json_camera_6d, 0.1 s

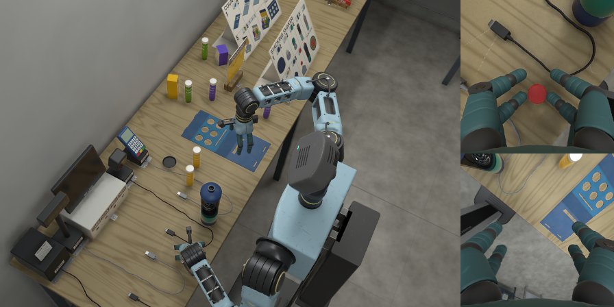R 36 -54 1752, -8 54 84, -25 -83 50, 92, tips 19 -54 131, 19 54 131, -19 55 131, -19 -55 131. L -152 360 1783, -14 12 98, 98 -9 15, 30, tips 19 24 130, 19 -22 129, -19 -23 129, -19 21 129. Base. Camera 1737, 7 -54 -84
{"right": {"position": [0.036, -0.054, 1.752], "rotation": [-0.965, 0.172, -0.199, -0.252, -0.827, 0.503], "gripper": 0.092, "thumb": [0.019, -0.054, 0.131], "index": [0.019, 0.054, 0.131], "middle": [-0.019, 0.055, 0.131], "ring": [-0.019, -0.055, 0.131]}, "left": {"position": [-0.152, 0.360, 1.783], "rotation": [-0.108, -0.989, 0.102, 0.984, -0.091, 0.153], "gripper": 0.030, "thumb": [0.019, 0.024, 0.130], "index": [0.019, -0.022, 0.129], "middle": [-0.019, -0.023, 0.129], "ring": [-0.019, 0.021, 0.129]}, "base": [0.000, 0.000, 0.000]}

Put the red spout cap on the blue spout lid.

{"right": {"position": [0.036, -0.054, 1.751], "rotation": [-0.965, 0.172, -0.199, -0.251, -0.827, 0.503], "gripper": 0.092, "thumb": [0.019, -0.054, 0.131], "index": [0.019, 0.054, 0.131], "middle": [-0.019, 0.055, 0.131], "ring": [-0.019, -0.055, 0.131]}, "left": {"position": [-0.153, 0.365, 1.794], "rotation": [-0.107, -0.989, 0.101, 0.984, -0.091, 0.154], "gripper": 0.015, "thumb": [0.019, 0.021, 0.128], "index": [0.019, -0.017, 0.127], "middle": [-0.019, -0.018, 0.128], "ring": [-0.019, 0.018, 0.127]}, "base": [0.000, 0.000, 0.000]}
